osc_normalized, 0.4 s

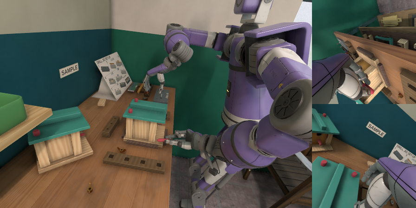R 399 38 224, 0 0 -100, 97 -26 0, 49, tips 14 15 125, 21 79 125, 4 79 126, -12 80 122. L 295 235 94, 98 -2 -18, 7 95 32, 4, tips 15 -37 125, 24 -55 126, 6 -57 126, -11 -43 56. Base. Camera 325 761 516, 6 -89 -45, -99 -13 11

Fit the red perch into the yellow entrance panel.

[-0.026, 0.072, -0.298, 0.000, 0.000, 0.000, -0.03, 0.000, 0.000, 0.000, 0.000, 0.000, 0.000, 0.000, 0.000, 0.000, 0.000, 0.000, 0.000, -0.027, -0.527, -0.156, 0.014, -0.162, -0.034, 1.00, 0.000, 0.000, 0.000, 0.000, 0.000, 0.000, 0.000, 0.000, 0.000, 0.000, 0.000, 0.000, 0.000, 0.000, 0.000]
